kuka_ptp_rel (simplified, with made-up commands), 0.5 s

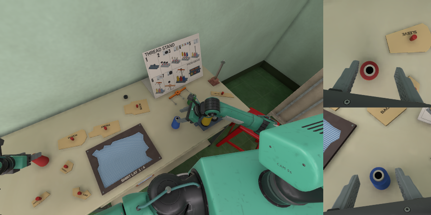R joints 45 20 -61 119 -136 79 15, 482 79 136, 28 56 -78, 89 -45 0, 62. L joints 75 108 -97 76 -53 48 -55, 363 835 136, 53 -6 -85, -12 -99 0, 62. Torso joints 651. Base. Camera 51 298 913, 54 -13 -83, -16 -99 5

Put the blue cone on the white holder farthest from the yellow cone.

R: PTP_REL {A1 0.08, A2 -0.03, A3 0.04, A4 0.04, A5 0.07, A6 0.10, A7 0.05}
L: PTP_REL {A1 0.99, A2 -1.01, A3 -0.95, A4 -3.60, A5 1.72, A6 1.65, A7 -2.27}
SET_torso({t1 -0.9})
